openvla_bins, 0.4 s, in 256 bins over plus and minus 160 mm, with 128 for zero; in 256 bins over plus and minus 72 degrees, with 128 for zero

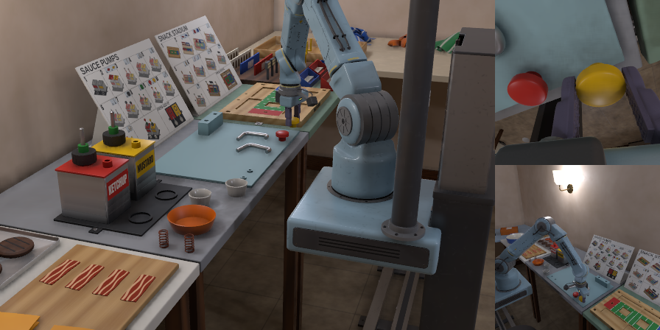R 129 -133 2030, 1 93 38, 58 -31 75, 37. Base. Camera 688, -1 -93 -38

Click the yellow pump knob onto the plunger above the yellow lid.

78 123 79 128 128 128 100 128 128 128
